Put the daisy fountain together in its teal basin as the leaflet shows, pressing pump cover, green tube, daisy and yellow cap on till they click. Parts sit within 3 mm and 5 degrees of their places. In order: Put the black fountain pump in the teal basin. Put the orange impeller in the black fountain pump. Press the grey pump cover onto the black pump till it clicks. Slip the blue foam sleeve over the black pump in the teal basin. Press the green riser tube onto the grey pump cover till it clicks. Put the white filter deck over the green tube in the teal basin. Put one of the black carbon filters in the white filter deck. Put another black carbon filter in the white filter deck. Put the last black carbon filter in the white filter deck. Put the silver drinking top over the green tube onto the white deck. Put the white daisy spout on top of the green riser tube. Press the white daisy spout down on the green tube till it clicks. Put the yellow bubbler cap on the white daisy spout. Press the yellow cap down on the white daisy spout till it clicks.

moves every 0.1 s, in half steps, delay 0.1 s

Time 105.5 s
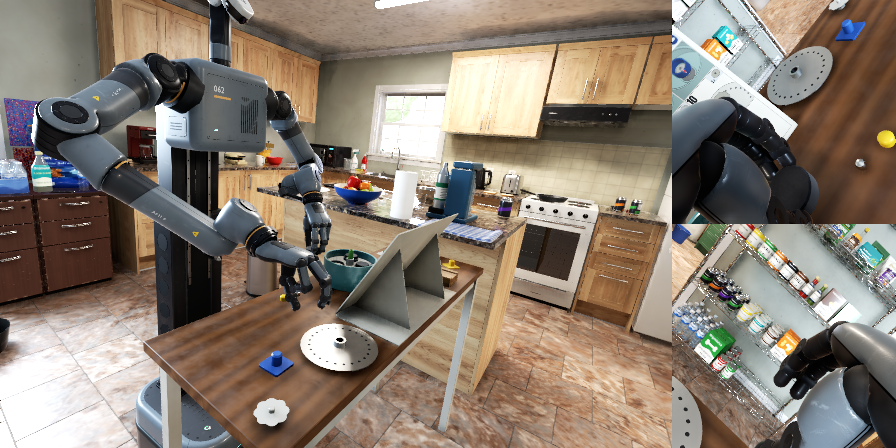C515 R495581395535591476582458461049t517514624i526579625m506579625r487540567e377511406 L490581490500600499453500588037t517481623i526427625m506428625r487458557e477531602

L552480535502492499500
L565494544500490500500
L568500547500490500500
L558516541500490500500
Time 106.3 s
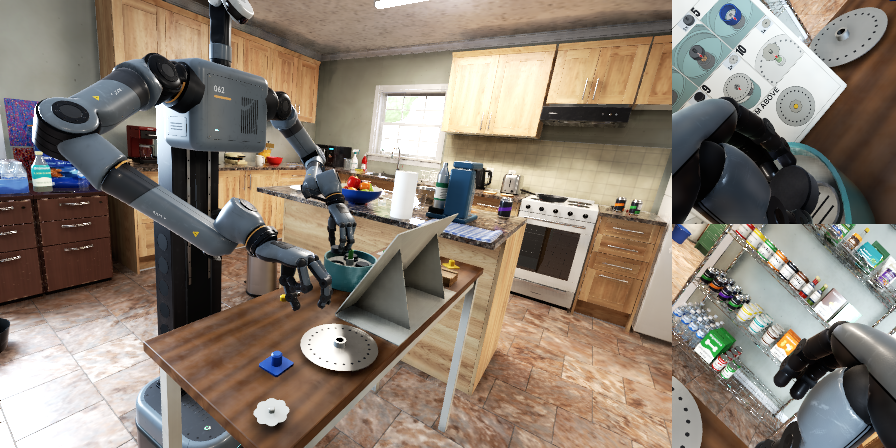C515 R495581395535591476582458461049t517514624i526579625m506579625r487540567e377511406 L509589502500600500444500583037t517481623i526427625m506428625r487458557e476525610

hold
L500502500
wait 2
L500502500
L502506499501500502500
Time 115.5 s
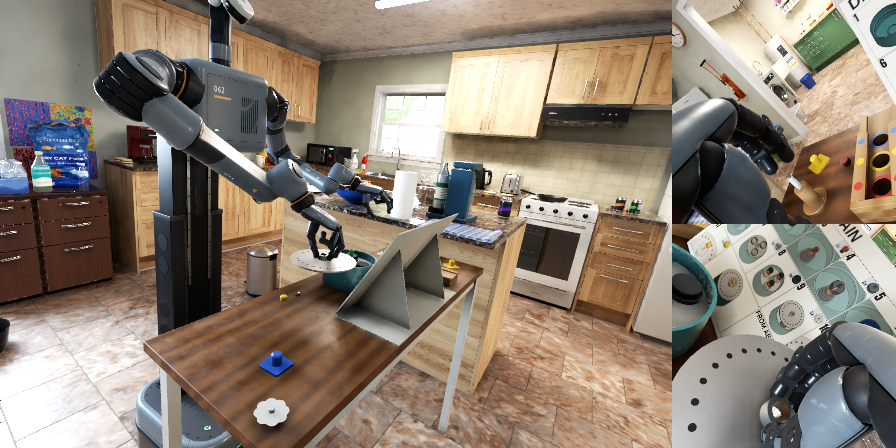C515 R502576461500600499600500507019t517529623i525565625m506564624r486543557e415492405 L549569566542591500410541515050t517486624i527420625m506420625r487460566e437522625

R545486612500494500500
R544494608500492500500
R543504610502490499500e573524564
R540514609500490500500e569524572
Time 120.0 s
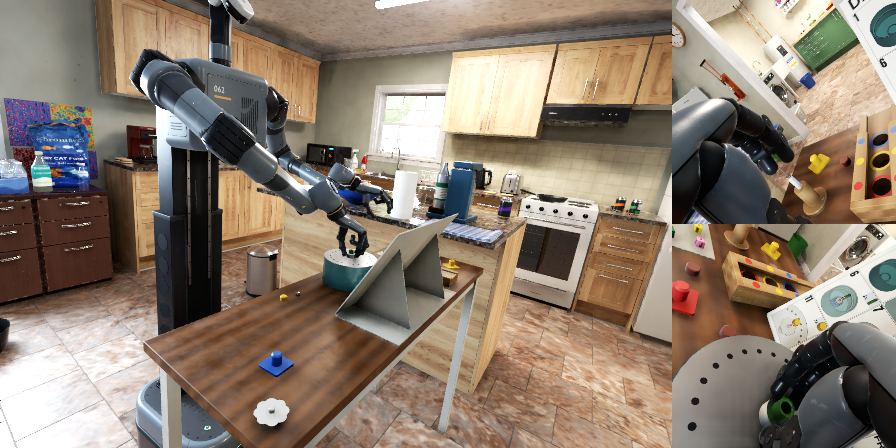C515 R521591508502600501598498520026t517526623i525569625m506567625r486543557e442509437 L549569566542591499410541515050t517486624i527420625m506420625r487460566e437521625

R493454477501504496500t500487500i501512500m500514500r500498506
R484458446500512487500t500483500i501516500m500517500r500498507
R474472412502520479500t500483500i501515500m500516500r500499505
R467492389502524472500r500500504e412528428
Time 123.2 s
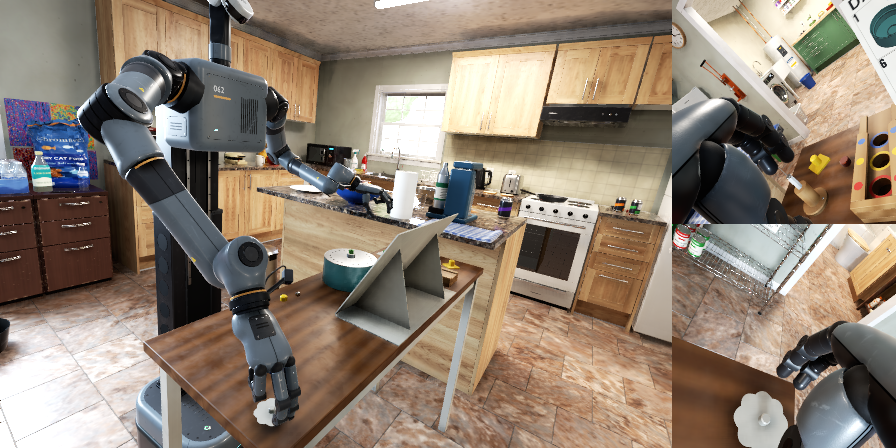C515 R484609361499600501558501418072t517502623i528590625m506591625r487540566e403505405 L549569566542591500410541515050t517486624i527420625m506420625r487460566e437521625

R500534500
R500520500
hold
R500500500
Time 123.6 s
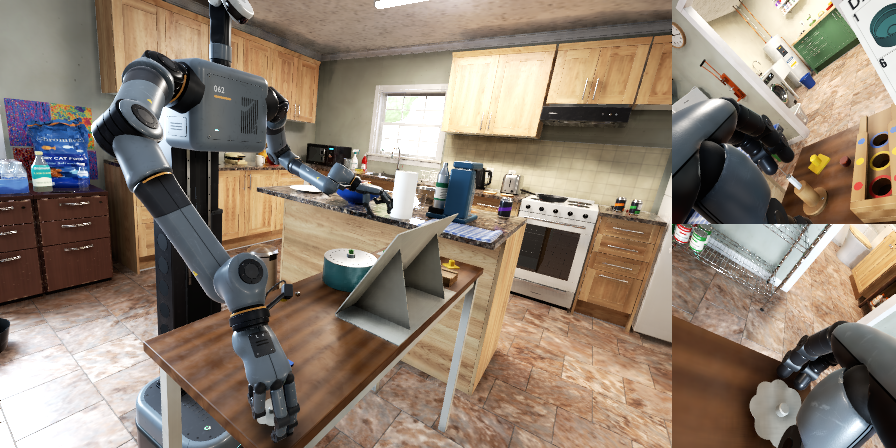C515 R484614361499600500557501418072t517502623i528590625m506591625r487540566e405509408 L549569566542591500410541515050t517486624i527420625m506420625r487460566e437521625

hold
Rt500504500i500498500m500498500
Rt500510500i499493500m500492500
Rt500513500i499489500m500488500
Rt500512500i499489500m500488500
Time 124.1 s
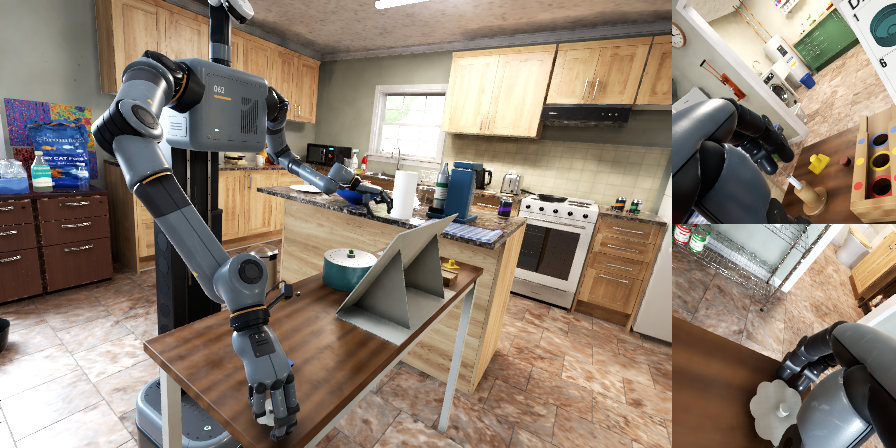C515 R484614361499600500557501418056t517511624i527583625m506584625r487540566e405509408 L549569566542591500410541515050t517486624i527420625m506420625r487460566e437521625

Rt500510500i499489500m500488500
Rt501500500i500500499m500500499
Rt501505500i500500499m500500499r500500499
Rt501510499i500495500m500497499r500500497
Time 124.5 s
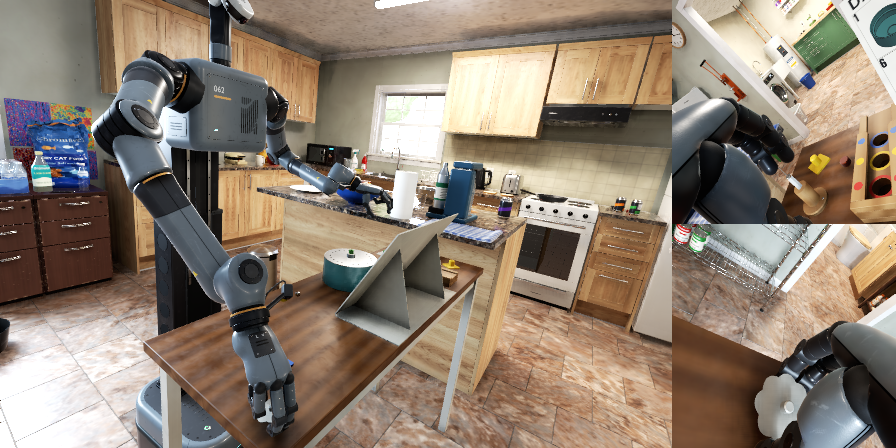C515 R484614361499600500557501418047t517515624i526579624m506578624r487540566e405509408 L549569566542591500410541515050t517486624i527420625m506420625r487460566e437521625

Ri500494500m500494499
Rt500507499i500494500m500494499r500500497
Rt500506499i500495499m500495499r500500497
Ri500495500m500496500r500500497
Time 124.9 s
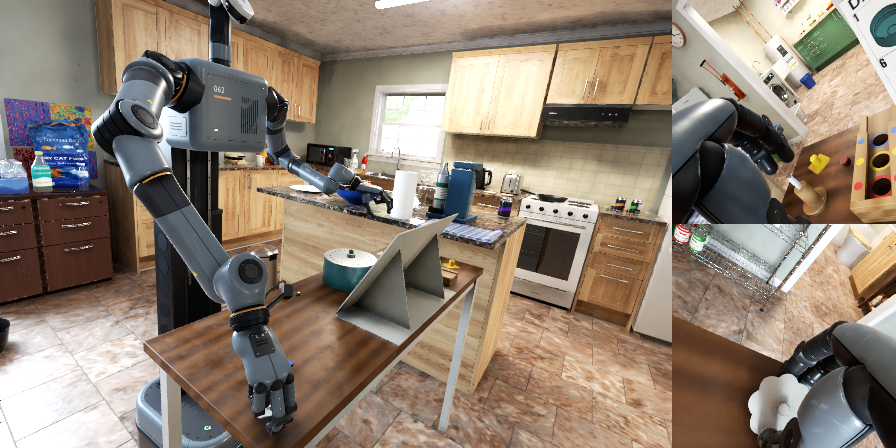C515 R484614361499600500557501418030t518525623i526572624m506571623r487541562e405509408 L549569566542591500410541515050t517486624i527420625m506420625r487460566e437521625

Rt500504500i500496500m500496500r500500497
Rt500504500i500497500m500497500r500500497
Rt500503500
Rt500501500i500497500r500501499
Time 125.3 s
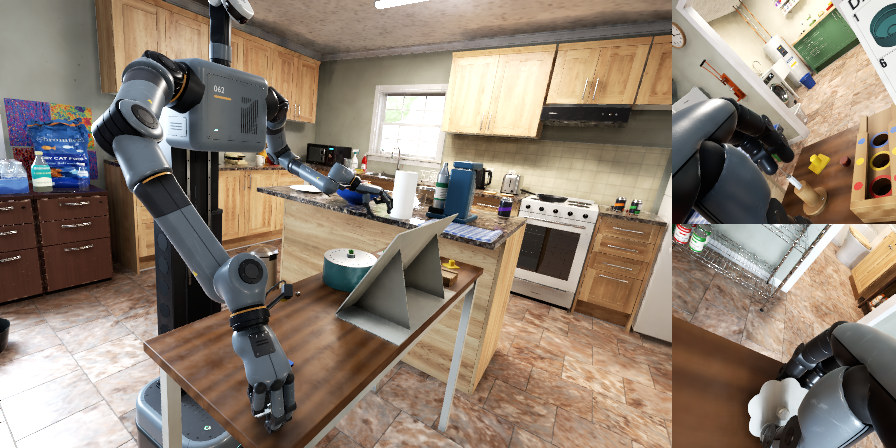C515 R484613361499600500557501418024t517528623i526569624m506567623r487541558e405509408 L549569566542591500410541515050t517486624i527420625m506420625r487460566e437521625

Ri500498500m500499501
Rt500499500r500501502
Rr500500503
Rt500499500i500499500r500499503
Rt500499500m500501500r500499503
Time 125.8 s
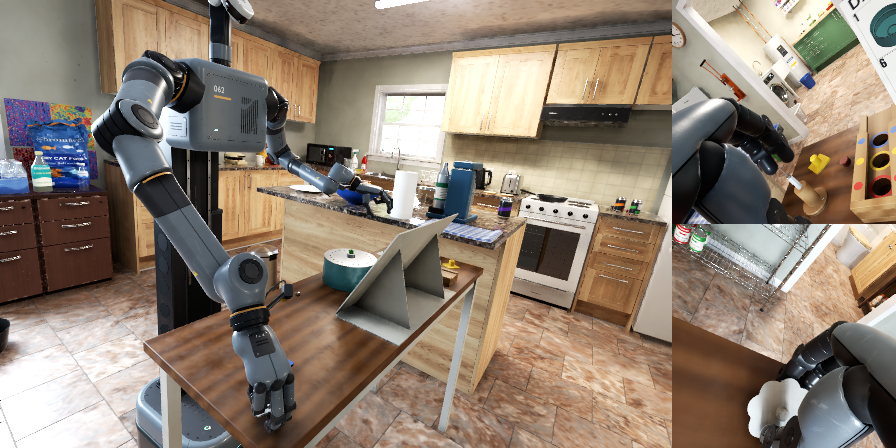C515 R484613361499600500557501418024t517527623i525569625m506566624r487541561e405509408 L549569566542591500410541515050t517486624i527420625m506420625r487460566e437521625

hold
Rr500500502
Rt500499501r500500502
hold
hold
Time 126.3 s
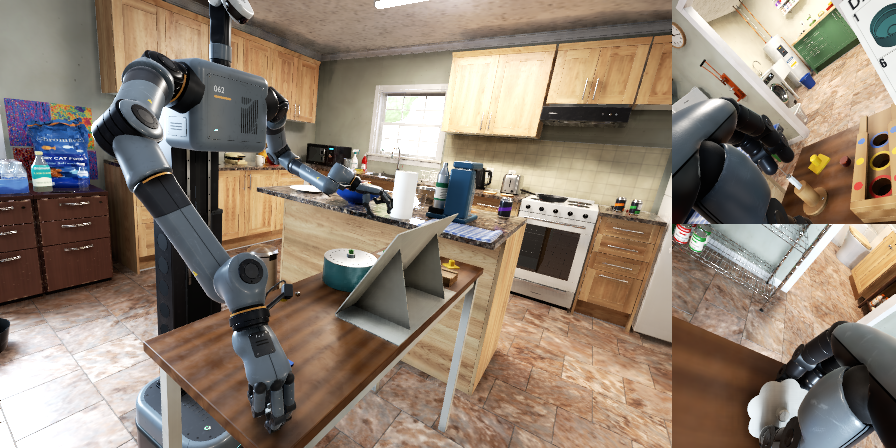C515 R484614361499600500557501418026t517525624i525568625m506567624r487541565e405509408 L549569566542591500410541515050t517486624i527420625m506420625r487460566e437521625

Rr500500501
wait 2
Ri500501500r500500499
Rt500498500i500502500m500502500
Rt500497500i500503500m500503500
Rt500496500i500503500m500503500
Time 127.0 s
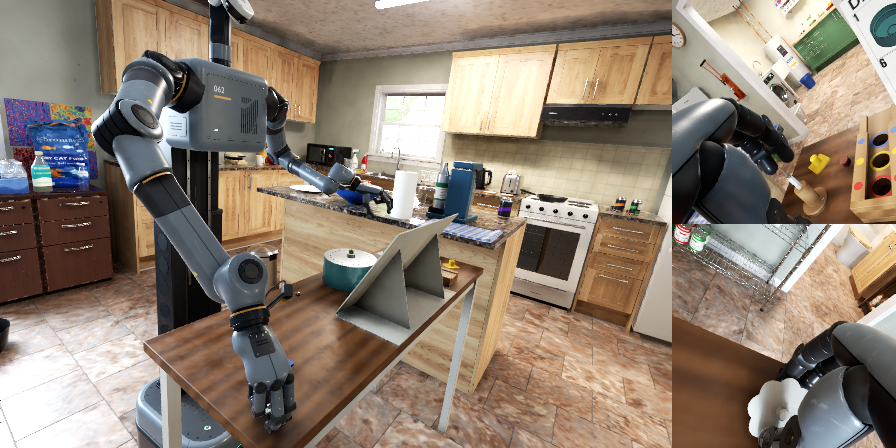C515 R484614361499600500557501418030t517524624i526570625m506569624r487541564e405509408 L549569566542591500410541515050t517486624i527420625m506420625r487460566e437521625

Rt500494500i500505500m500506500r500500501
Rt500490500i501510500m500511500r500500502
Rt500486500i501514500m500515500
Rt500485500i501515500m500516500
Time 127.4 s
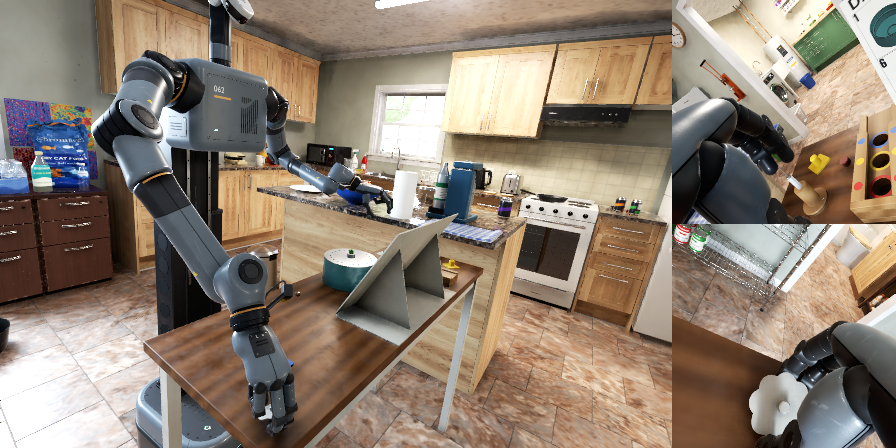C515 R484614361499600500557501418052t517513624i527581625m506581624r487540566e405509408 L549569566542591500410541515050t517486624i527420625m506420625r487460566e437521625

Rr500500501
Rm500505500
hold
hold
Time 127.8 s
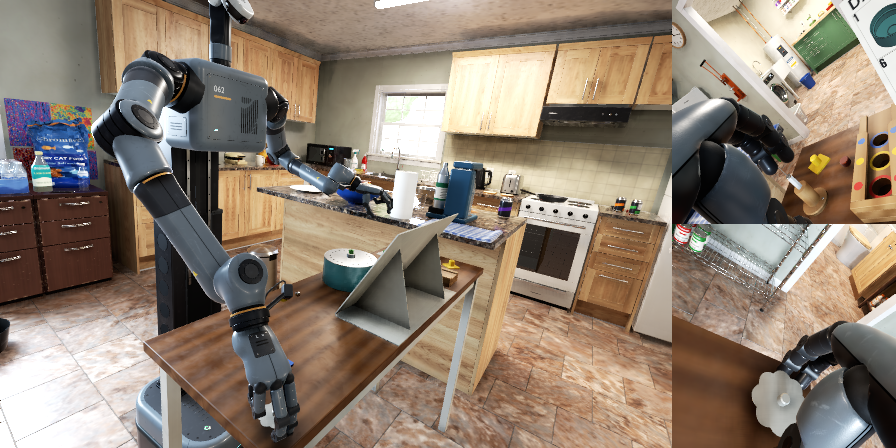C515 R484614361499600500557501418072t517503624i528591625m506591625r487540567e405509408 L549569566542591500410541515050t517486624i527420625m506420625r487460566e437521625

hold
hold
R500478500
R500458500e486464479
R502454499499498498500e486460479
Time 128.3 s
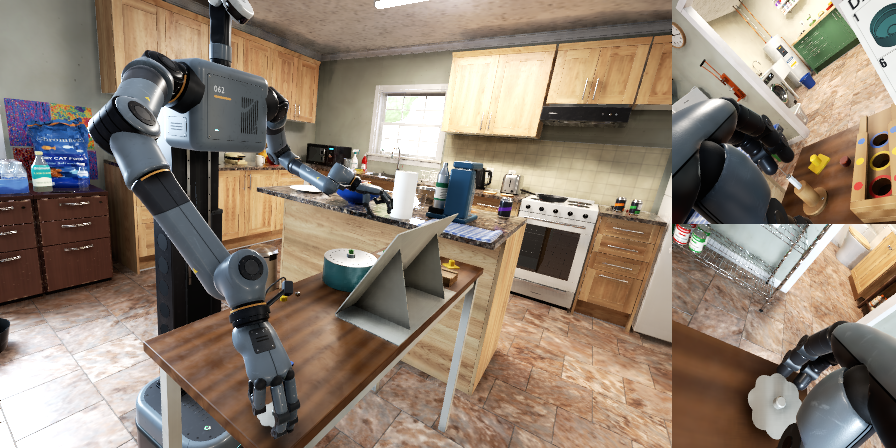C515 R485609361500600500557500418072t517503624i528591625m506591625r487540567e403505405 L549569566542591500410541515050t517486624i527420625m506420625r487460566e437521625

R501464502
R501478502
hold
hold
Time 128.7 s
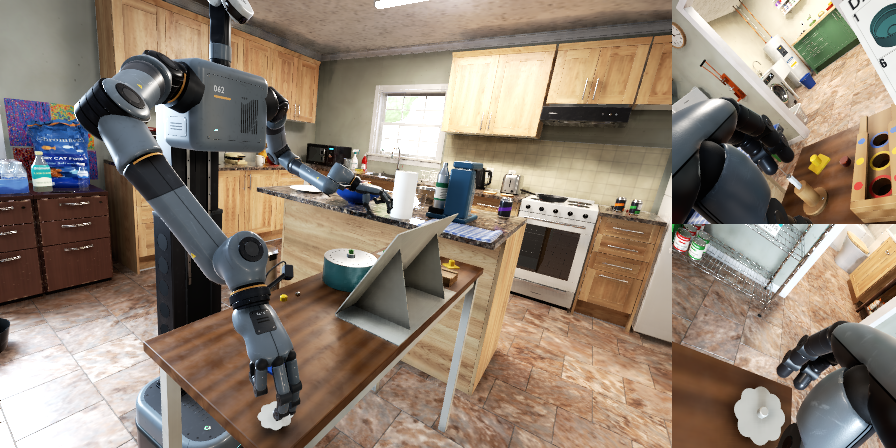C515 R484604361500600500558500419072t517503624i528591625m506591625r487540567e401501403 L549569566542591500410541515050t517486624i527420625m506420625r487460566e437521625

hold
R506518492500502500500
R513538486
R512544492
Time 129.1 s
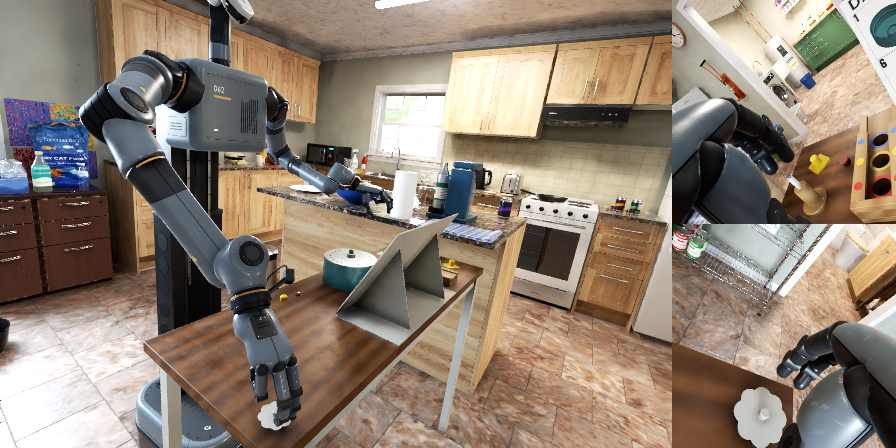C515 R486608360500600500557500418072t517503624i528591625m506591625r487540567e405505406 L549569566542591500410541515050t517486624i527420625m506420625r487460566e437521625

R505540496
R500522500
R498506501
R498500499498502501500
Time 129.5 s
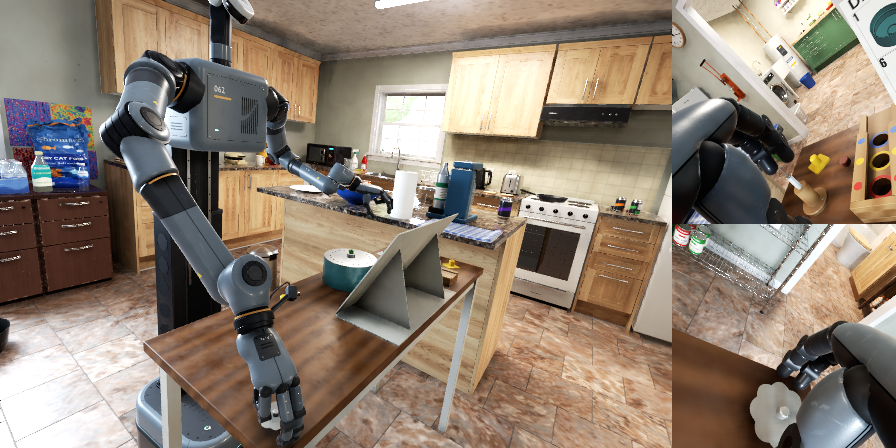C515 R487613359500600500557500418072t517503624i528591625m506591625r487540567e407510409 L549569566542591500410541515050t517486624i527420625m506420625r487460566e437521625

hold
R502500499500500500500
hold
hold
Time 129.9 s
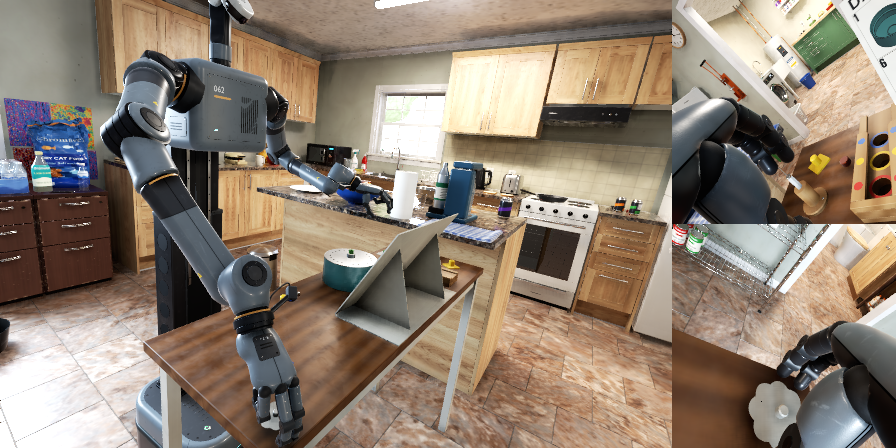C515 R487614359500600500557500418072t517503624i528591625m506591625r487540567e408510409 L549569566542591500410541515050t517486624i527420625m506420625r487460566e437521625

Rt500502500i500498500m500497500
Rt500507500i499493500m500492500
Rt500511500i499489500m500488500
Rt500510500i499489500m500488500
Rt500510500i499489500m500488500
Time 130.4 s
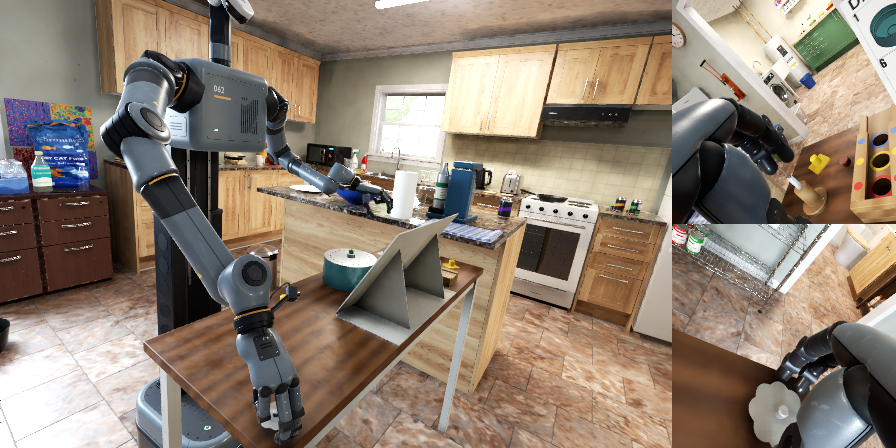C515 R487613359500600500557500418054t517511624i527582625m506581625r487540567e408510409 L549569566542591500410541515050t517486624i527420625m506420625r487460566e437521625

Rt500499500i500500499m500500499
Rt500504499i500501499m500500499r500500499
Rt501509499i500499500m500499499r500500497
hold
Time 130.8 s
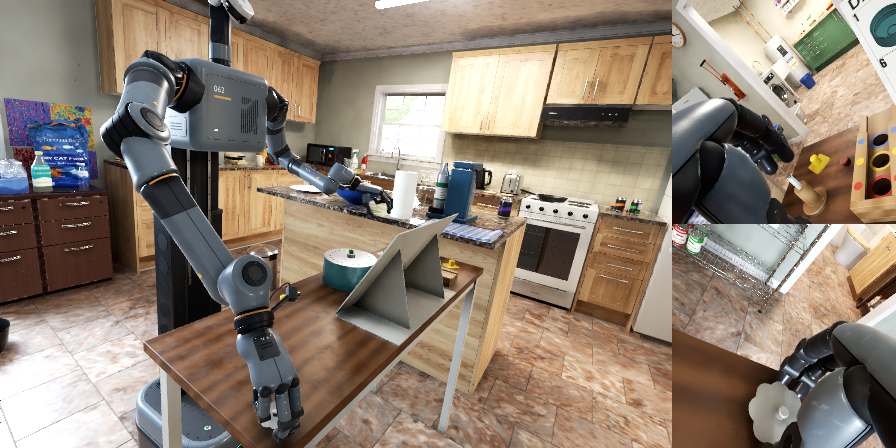C515 R487613359500600500557500418051t517512624i527580624m506579624r487540566e408510409 L549569566542591500410541515050t517486624i527420625m506420625r487460566e437521625

Rt500509499i500494500m500494499r500500497
Ri499493499m500493499r500500497
Rr500500497
Rt500509499r500500497
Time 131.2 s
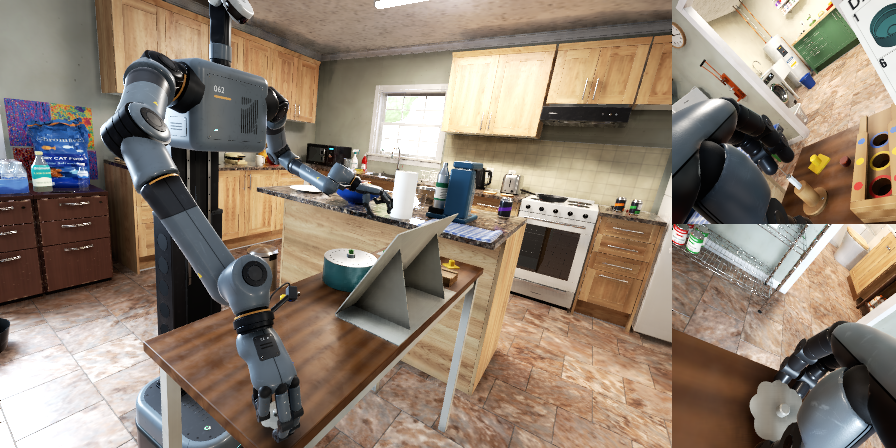C515 R487614359500600500557500418049t517513623i526578625m506577624r487541562e408510409 L549569566542591500410541515050t517486624i527420625m506420625r487460566e437521625

R498496501i500496500r500500497
R499480502
R501458504r500501498
R506432519500496500500e476442467
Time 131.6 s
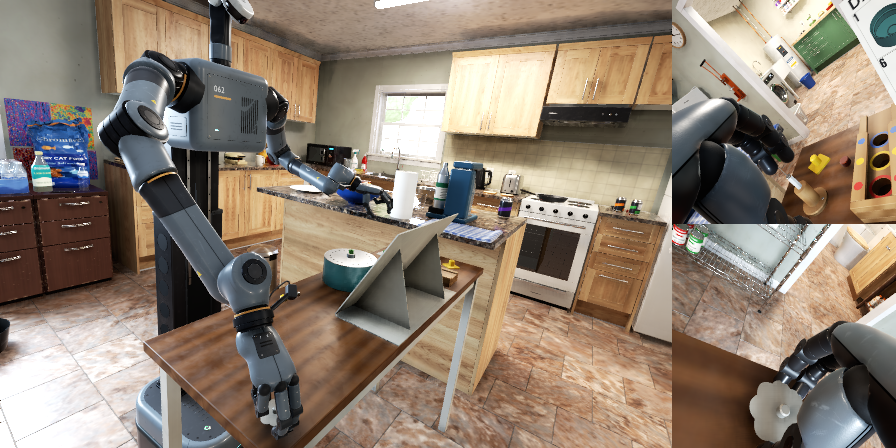C515 R487610359500600500557500418048t516513623i526578625m506577624r487541559e405506407 L549569566542591500410541515050t517486624i527420625m506420625r487460566e437521625

R509416539500494500500e471430465
R514426571500490500500t501510499r500501499e476442474
R521450600502486501500t501508500i500494500m500496500
R527470615502484501500i499493499m500497500r500501499
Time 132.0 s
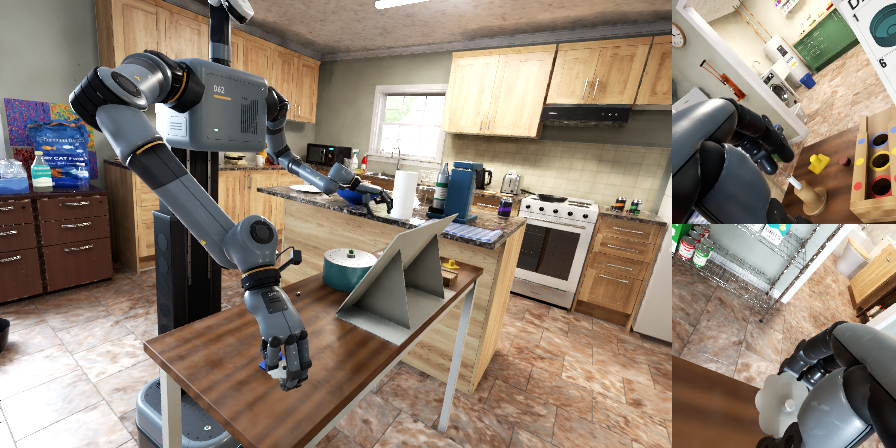C515 R489595371500600499562499421040t516518623i526577625m506572623r487542557e399494401 L549569566542591500410541515050t517486624i527420625m506420625r487460566e437521625

R529482621501484502500m500497500
R528488623500482500500t501509499i499493499m500497500e520500503
R529488621502482499500e526500505
R526490617502484501500m500498500e528506509
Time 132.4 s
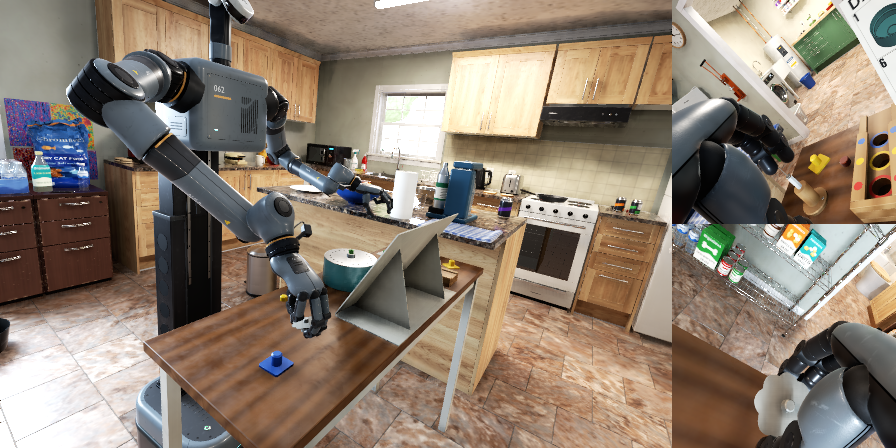C515 R495591397500600499571499430038t516518624i526574624m506569624r486543557e402494401 L549569566542591500410541515050t517486624i527420625m506420625r487460566e437522625

R527488619500482500500e532510511
R527488621500482500500e540512515
R527488621501484502500e543514519
R529488621500484500500e547516524
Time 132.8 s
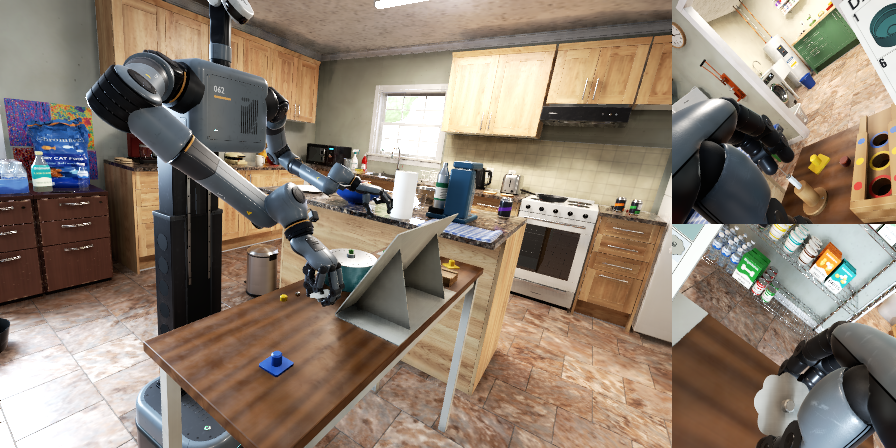C515 R501588424500600500580500440037t516518624i526574624m506568624r486543557e411497405 L549569566542591500410541515050t517486624i527420625m506420625r487460566e437522625

R529488619502482499500e550516527
R526488617502482499500e551516531
R524488618500484500500e555516538
R527488619500484500500e559516545
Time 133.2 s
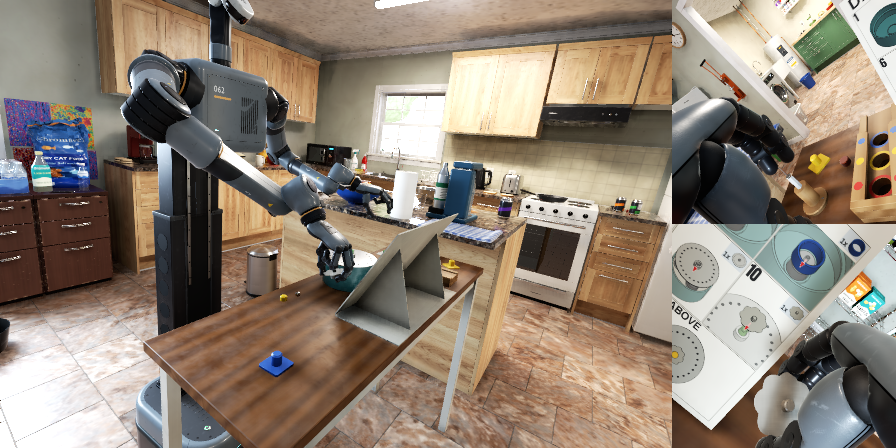C515 R508585451500600500587500451037t516518624i526574624m506568624r486543557e422500412 L549569566542591500410541515050t517486624i527420625m506420625r487460566e437521625

R527490619501482502500e558516550
R526488617500482500500e557514554
R528486617500484500500e557512560
R526488617502484499500e555510565
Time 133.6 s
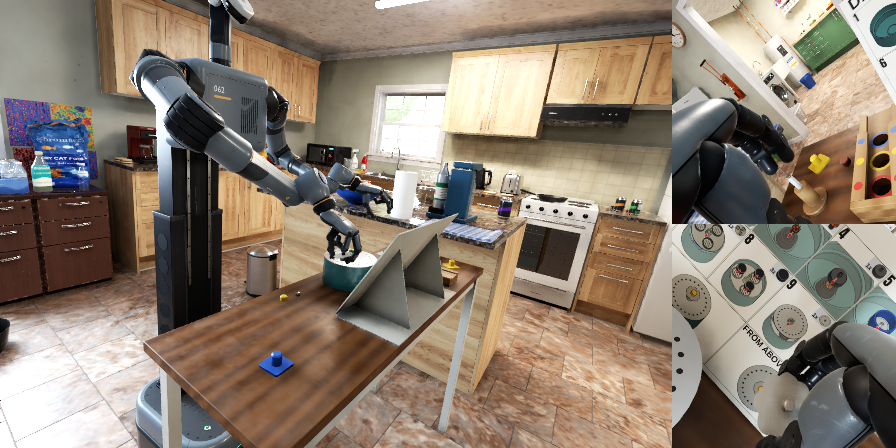C515 R514583477500600500593500462037t516518624i526574624m506568624r486543557e435504424 L549569566542591500410541515050t517486624i527420625m506420625r487460566e437522625

R527488619502482499500e552508570
R523494608500484500500e544510571
R520500590500488500500t502510499e533510563
R514510563502492499500e520510548
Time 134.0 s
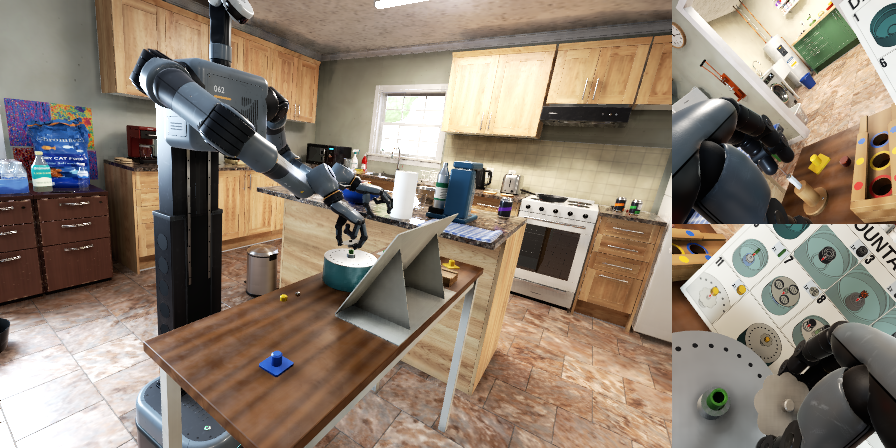C515 R520581502499600500597501474037t516518624i526574624m506568624r486543557e445505439 L549569566542591500410541515050t517486624i527420625m506420625r487460566e437522625

R508518533502494499500
R501514512
R498506501499500498500
hold
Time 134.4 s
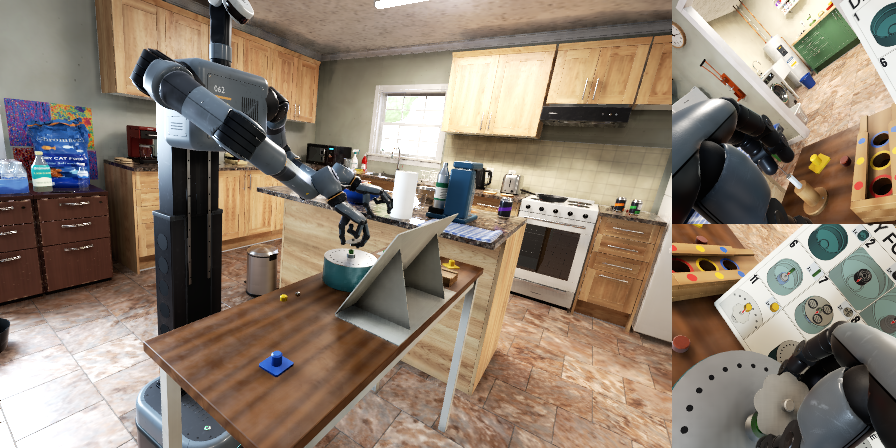C515 R521584509499600500597501477037t517518624i526574624m506568624r486543557e446507443 L549569566542591500410541515050t517486624i527420625m506420625r487460566e437521625

R500500500
hold
R500500500501500504500
R499500498501500510500
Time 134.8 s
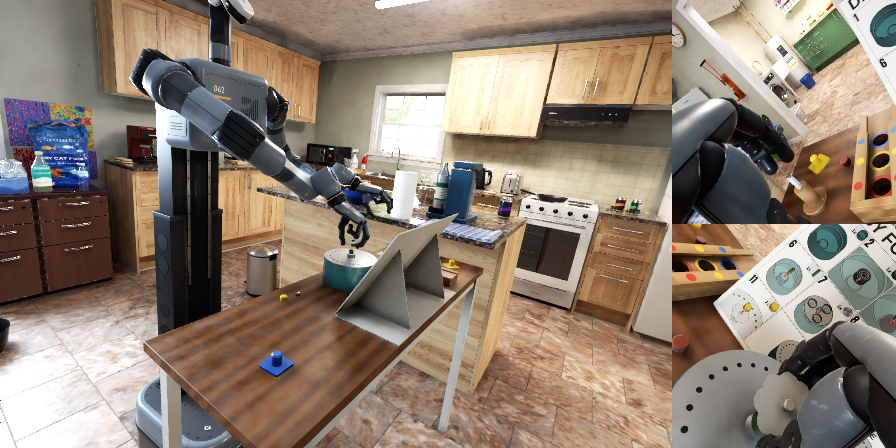C515 R521584509499600500597501477037t517518624i526574624m506568624r486543557e446507443 L549569566542591499410541515050t517486624i527420625m506420625r487460566e437521625

R501500498500502513500
R501500498499502511500
R499502498501500510500
R499502498501500510500
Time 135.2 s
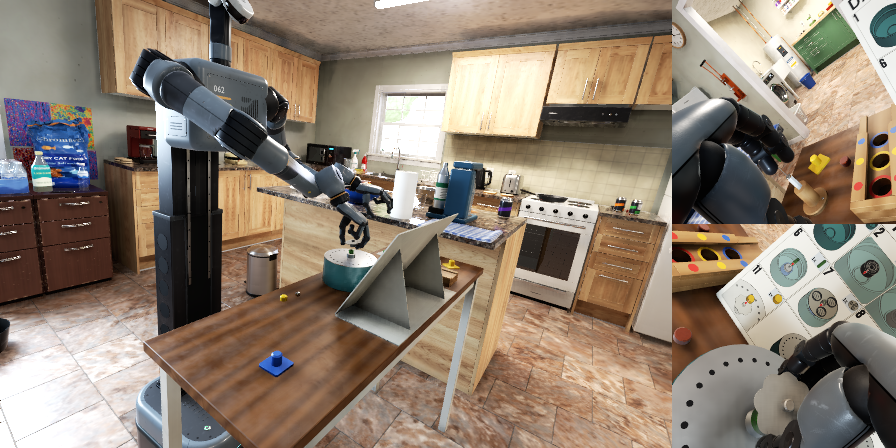C515 R521584508491600500597509476037t517518624i526574624m506568624r486543557e447506445 L549569566542591500410541515050t517486624i527420625m506420625r487460566e437521625

R499502498500502513500
R499500498500502513500
R502500499499500511500
R502502499499500511500
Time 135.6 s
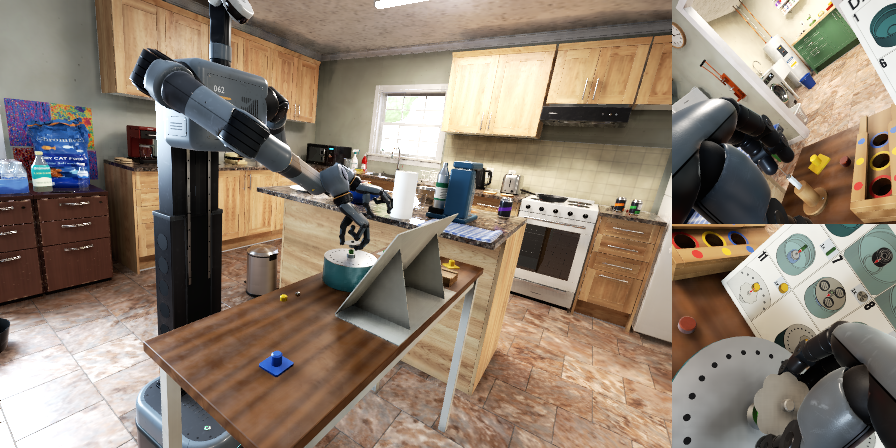C515 R521585508482598500595518475037t517518624i526574624m506568624r486543557e449505447 L549569566542591500410541515050t517486624i527420625m506420625r487460566e437521625

R500504500501500510500
R499504498500502508500
hold
hold
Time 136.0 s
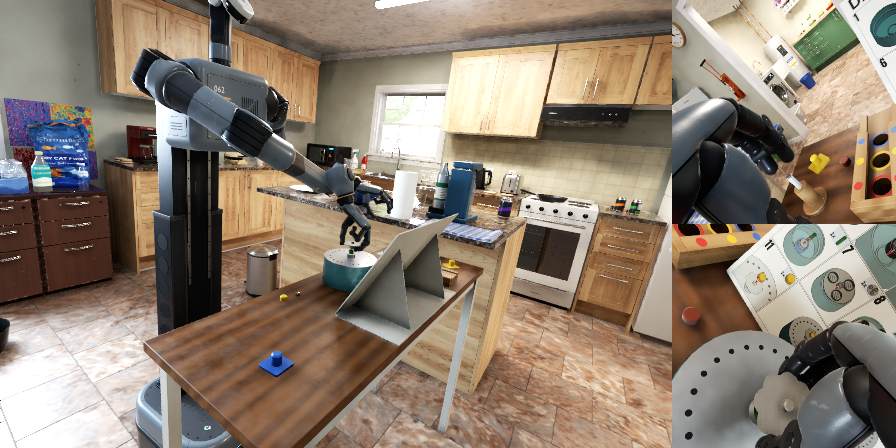C515 R520585508475597501594524475037t517518624i526574624m506568624r486543557e449505449 L549569566542591500410541515050t517486624i527420625m506420625r487460566e437521625

hold
R498502501502500499500
R498508501504500501500
R498510499
R498510499502500501500
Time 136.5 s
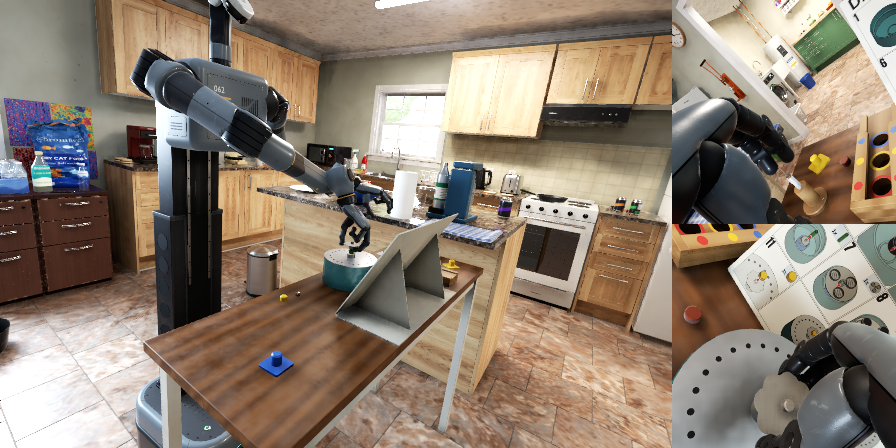C515 R520587508475597502593525475037t517518624i526574624m506568624r486543557e449506449 L549569566542591500410541515050t517486624i527420625m506420625r487460566e437521625

R498510501i500495500m500498499
R500510500
R500508500
R500506500
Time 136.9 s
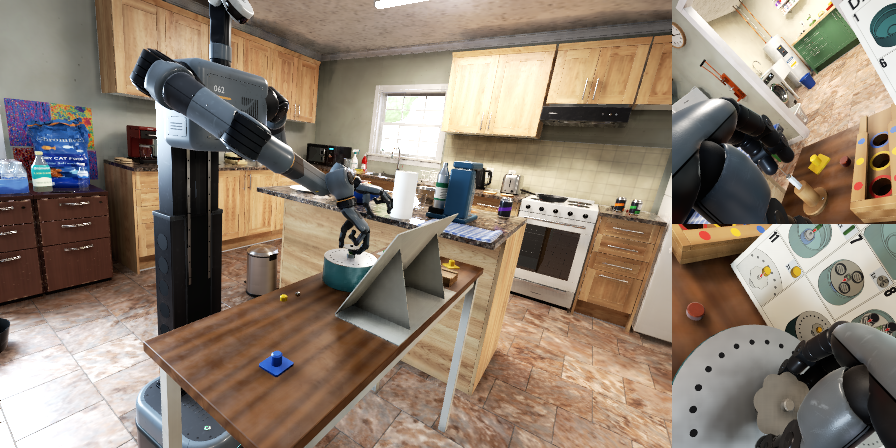C515 R520589508474597503593526475037t517518624i526575625m506568623r486543557e449507449 L549569566542591500410541515050t517486624i527420625m506420625r487460566e437521625

R498506501
R498506501
R498508501
R498510501
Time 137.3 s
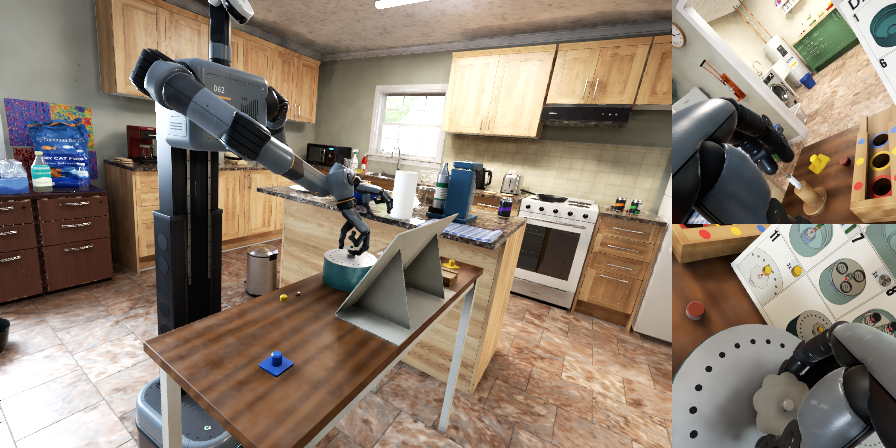C515 R520589508474597503594525475036t517518624i526575625m506566622r486543557e448507450 L549569566542591500410541515050t517486624i527420625m506420625r487460566e437521625

Rt500509498m500501501
R500500500500500500500
hold
hold
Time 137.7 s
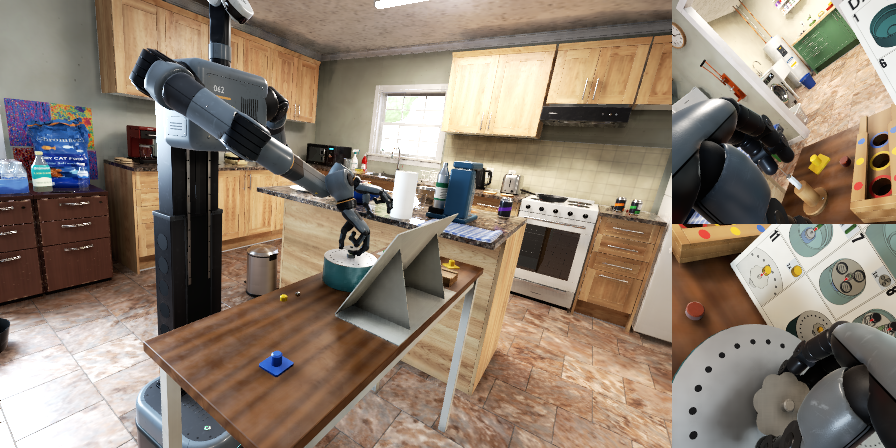C515 R520589508475597503594525475036t516518623i526574625m506566622r486543557e448508449 L549569566542591500410541515050t517486624i527420625m506420625r487460566e437521625

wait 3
R498502501t501509499m500501501
R498502499501500502500t501504500i500498500
Rt500499500i500501500m500499500
Rt500499500m500501500
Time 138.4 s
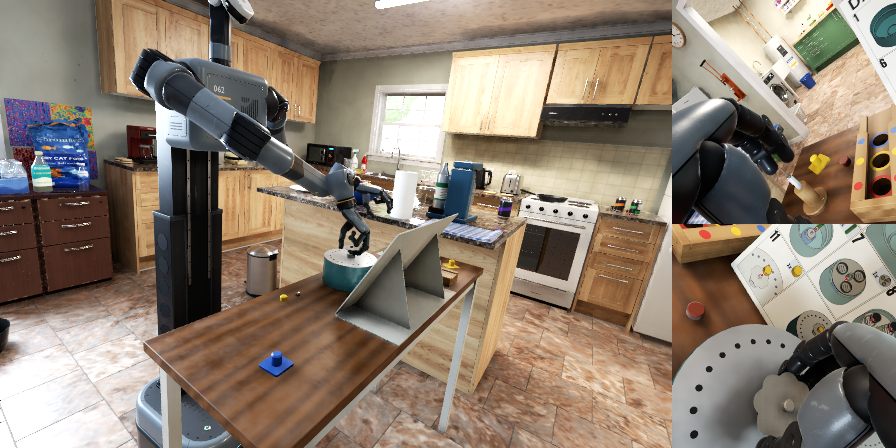C515 R520589508474597503593526475038t516517624i526575625m506566622r486543557e448508449 L549569566542591500410541515050t517486624i527420625m506420625r487460566e437521625

Rt500499500i500502500m500502500
Rt500498500i500502500m500504501
Rt500496500i500504500m500506501
Rt500492500i501509500m500518502r500498504
